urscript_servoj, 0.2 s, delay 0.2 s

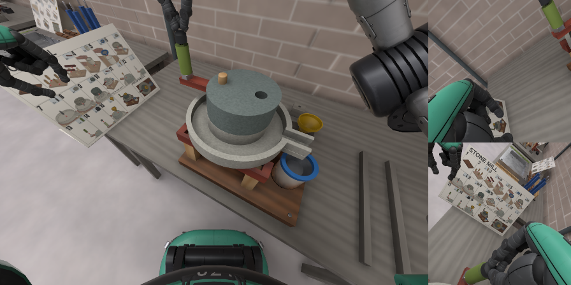R joints 102 12 -50 85 77 -94 11, 523 66 378, -1 0 -100, 54 84 0, 0, tips 15 36 124, 23 51 126, 6 51 125, -10 40 66, -21 39 60. L joints 18 57 35 129 82 -88 1, 448 330 295, 23 -11 -97, -88 41 -26, 13, tips 15 -27 124, 15 -68 125, 7 -43 74, -10 -40 66, -22 -39 59. Torso joints 162. Base. Head 0 42. Camera 181 0 470, 57 0 -82, 0 -100 0
servoj([1.7882, 0.2079, -0.8640, 1.4810, 1.3364, -1.6352, 0.1845]) # right
rq_move(255) # right
set_thumb([0.015, 0.036, 0.124]) # right
set_index([0.023, 0.051, 0.126]) # right
set_middle([0.006, 0.051, 0.125]) # right
set_ring([-0.010, 0.040, 0.066]) # right
set_little([-0.021, 0.039, 0.060]) # right
servoj([0.3070, 1.0024, 0.6150, 2.2511, 1.4347, -1.5288, 0.0166]) # left
rq_move(219) # left
set_thumb([0.015, -0.027, 0.124]) # left
set_index([0.015, -0.068, 0.125]) # left
set_middle([0.007, -0.043, 0.074]) # left
set_ring([-0.010, -0.040, 0.066]) # left
set_little([-0.022, -0.039, 0.059]) # left
set_torso([0.162])
set_base([0.000, 0.000, 0.0000])
set_head([-0.0008, 0.7342])

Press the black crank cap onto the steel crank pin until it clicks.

servoj([1.7821, 0.2124, -0.8646, 1.4871, 1.3350, -1.6329, 0.1838]) # right
set_thumb([0.015, 0.042, 0.124]) # right
set_index([0.023, 0.051, 0.125]) # right
set_middle([0.006, 0.050, 0.125]) # right
set_ring([-0.010, 0.040, 0.065]) # right
set_index([0.015, -0.067, 0.126]) # left
set_little([-0.021, -0.039, 0.059]) # left
set_base([0.000, 0.000, -0.0002])
set_head([0.0020, 0.7342])
